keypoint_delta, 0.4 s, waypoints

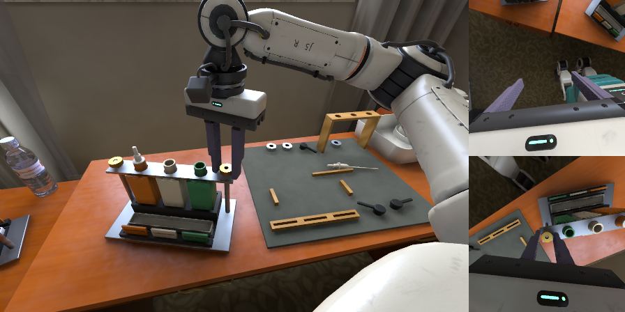R -17 277 320, 0 100 1, -90 0 44, 35. L -367 66 -80, 0 100 0, 83 0 56, 128. Base. Head -34 37. Camera 432, 0 61 80, 100 0 0

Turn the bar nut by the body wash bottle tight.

R500500501501500547500500452 L500500500 E500500
